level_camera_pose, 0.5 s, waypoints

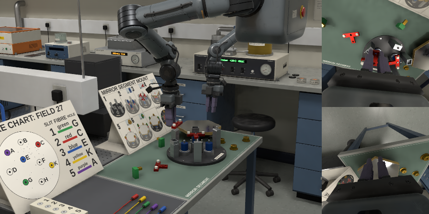R 233 601 2039, -9 98 -15, 85 0 -53, 18. L 30 540 1671, 0 100 1, 42 -1 91, 17. Base. Camera 695, -1 27 96, 100 2 0
R558650760491598485585500447018 L507635668500600501542499591017 B500500500

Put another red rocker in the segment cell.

R558650760491599485585500448018 L536637670500600500551500586000
